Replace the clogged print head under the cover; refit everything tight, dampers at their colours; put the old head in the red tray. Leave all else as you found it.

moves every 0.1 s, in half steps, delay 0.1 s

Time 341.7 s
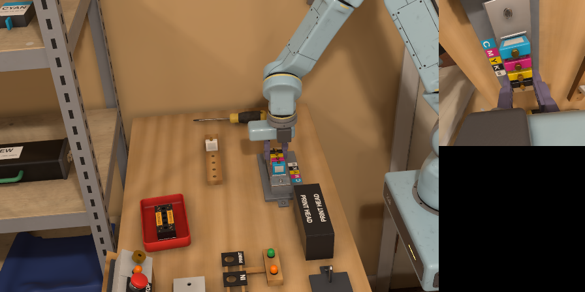C535 R524714538499600500400499495029e575600539

hold
hold
hold
hold
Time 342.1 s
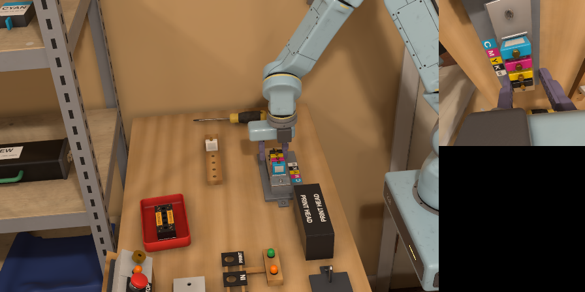C535 R524714538500600500400500495042e575600539

R502498500
R506496502
R506486502
R502474502
R496462502
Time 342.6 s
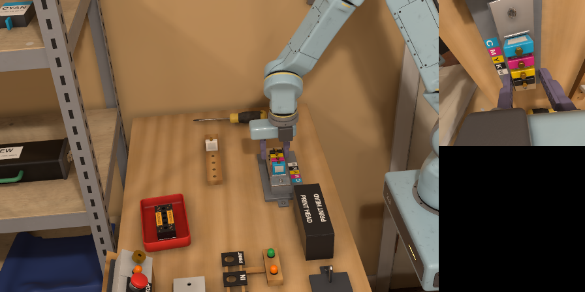C535 R525712538500600500400500495042e578599538

R488456507
R457468525
R427488543
R409504554
